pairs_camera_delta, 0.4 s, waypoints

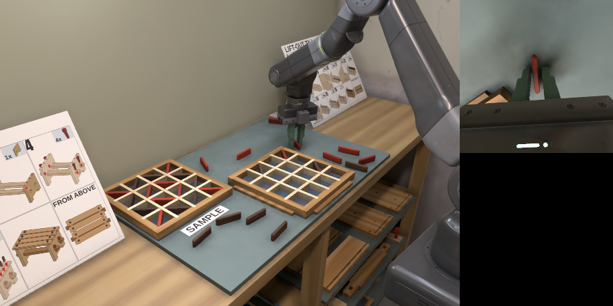R 203 -35 1260, 1 89 45, 95 -15 28, 18. Base. Camera 575, -1 -89 -46

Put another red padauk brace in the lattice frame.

position x=-1 y=+0 z=+0 rotation rx=+0.1 ry=+0.0 rz=+0.1 grip=-18
